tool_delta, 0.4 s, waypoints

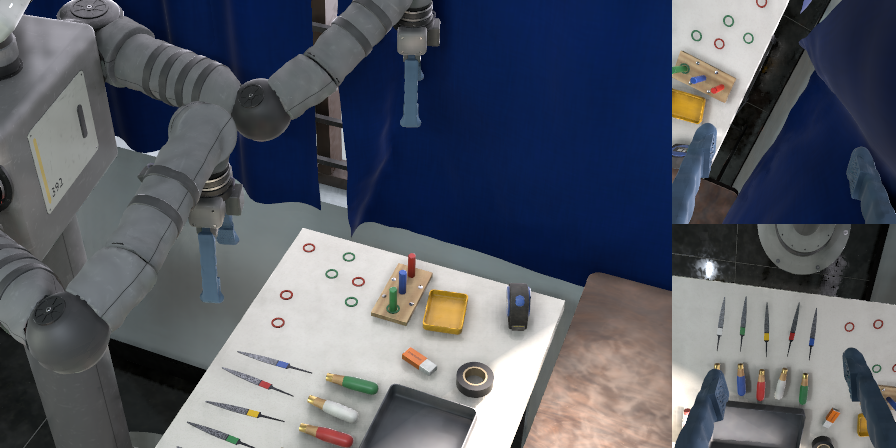R -204 1170 1209, 0 100 0, 12 0 99, 110. L 105 1157 1612, 1 100 0, 9 0 100, 124. Camera 1458, -2 67 74, 100 2 0

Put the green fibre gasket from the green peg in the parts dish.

R462531523500500534486 L451459466499488502500
